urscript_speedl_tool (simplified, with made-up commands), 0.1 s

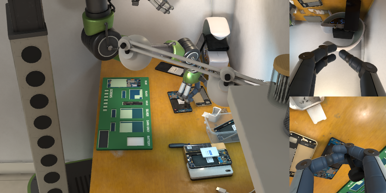R 172 1010 1372, -13 99 -11, -71 -17 -69, 0, tips 0 4 125, 12 -1 128, -12 4 128. L 99 752 1655, 77 64 -8, 8 4 100, 4, tips 0 11 146, 12 -10 147, -12 -10 147. Base. Camera 1054, 0 58 81, 100 0 0

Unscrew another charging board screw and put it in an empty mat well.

right: speedl(in_tool([0.000, 0.000, 0.000, 0.00, 0.00, 0.00]), a=5)
right: rq_move(255)
right: set_thumb([0.000, 0.000, 0.000])
right: set_index([0.000, 0.000, 0.000])
right: set_middle([0.000, 0.000, 0.000])
left: speedl(in_tool([0.000, 0.000, 0.000, 0.00, 0.00, 0.00]), a=5)
left: rq_move(246)
left: set_thumb([0.000, 0.000, 0.000])
left: set_index([0.000, 0.000, 0.000])
left: set_middle([0.000, 0.000, 0.000])
set_base([0.000, 0.000, 0.00])
